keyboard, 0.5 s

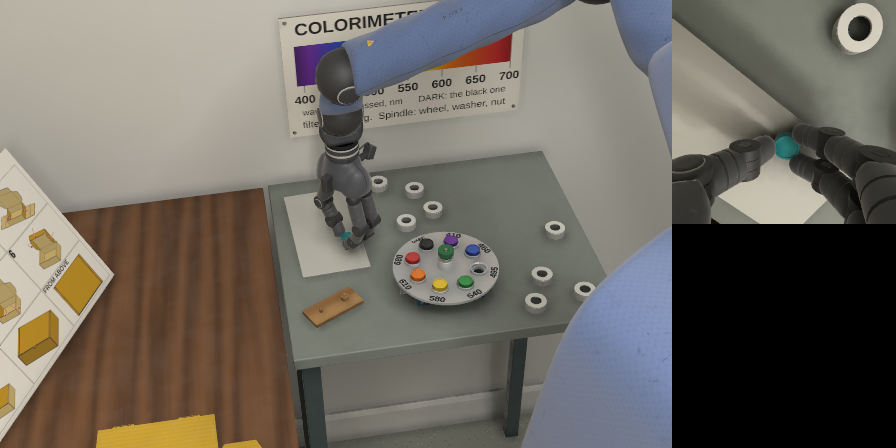R -43 1200 1416, -1 100 0, 72 1 -69, 13, tips 0 -19 176, 15 17 178, -15 16 178. Camera 1226, -3 64 77, 100 5 0

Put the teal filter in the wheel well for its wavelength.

> d49 r38 s31 x13 thumb 0 -1 1 index 0 -1 0 middle 0 -2 -1
